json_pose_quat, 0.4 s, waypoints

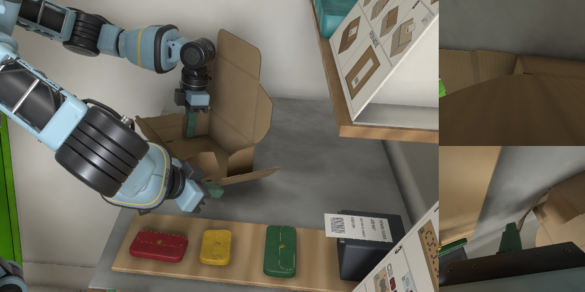R 496 -235 45, 84 30 -45, -21 94 25, 0. L 553 117 17, -9 0 -100, -1 -100 0, 3. Base. Camera 78 -1292 694, 33 84 -43, 94 -35 4
{"right": {"position": [0.496, -0.235, 0.045], "rotation": [0.498, -0.025, 0.851, 0.164], "gripper": 0.000}, "left": {"position": [0.553, 0.117, 0.017], "rotation": [0.000, 0.999, -0.004, -0.045], "gripper": 0.003}, "base": [0.000, 0.000, 0.000]}

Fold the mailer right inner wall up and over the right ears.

{"right": {"position": [0.502, -0.237, 0.046], "rotation": [0.497, -0.028, 0.851, 0.166]}, "left": {"position": [0.552, 0.120, 0.001], "rotation": [-0.013, 0.998, -0.004, -0.053], "gripper": 0.000}}
